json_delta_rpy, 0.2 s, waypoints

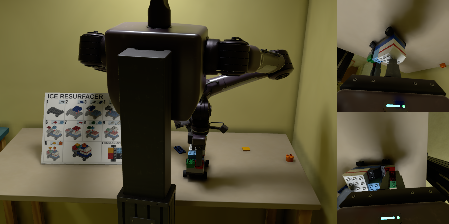R 218 -114 86, 0 0 -100, -100 -7 0, 15. L 330 -83 115, -37 -44 -82, 76 -65 1, 0. Base. Camera -1221 -322 852, 91 21 -36, 22 -97 0

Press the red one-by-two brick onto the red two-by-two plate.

{"right": {"position": {"x": 1.2, "y": -0.1, "z": -2.5}, "rotation": {"roll": 0.1, "pitch": -0.2, "yaw": 0.0}, "grip": 0.00}, "left": {"position": {"x": -1.7, "y": 1.0, "z": -3.3}, "rotation": {"roll": 0.4, "pitch": 0.1, "yaw": -0.1}, "grip": 0.01}, "base": {"forward": -0.1, "left": 0.0, "turn_left": 0.0}}
